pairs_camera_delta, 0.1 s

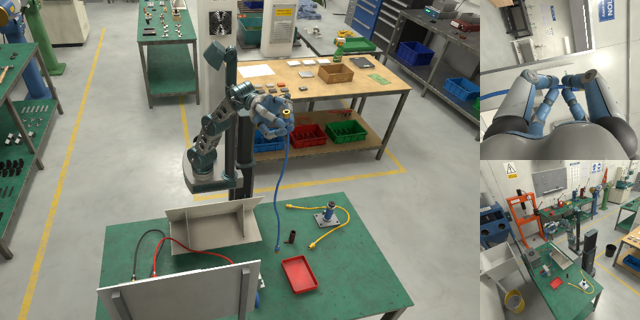R 130 -98 906, 46 50 -73, -74 -25 -63, 14, tips 0 -16 155, 17 0 156, 0 17 156, -16 0 155. Base. Camera 1271, 4 -75 -66

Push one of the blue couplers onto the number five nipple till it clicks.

position x=+0 y=+0 z=+0 grip=-14 thumb thumb_x=+0 thumb_y=+8 thumb_z=-5 index index_x=-18 index_y=+0 index_z=-10 middle middle_x=+0 middle_y=-18 middle_z=-10 ring ring_x=+16 ring_y=+0 ring_z=-9 | base forward=+0 left=+0 turn_left=+0.0
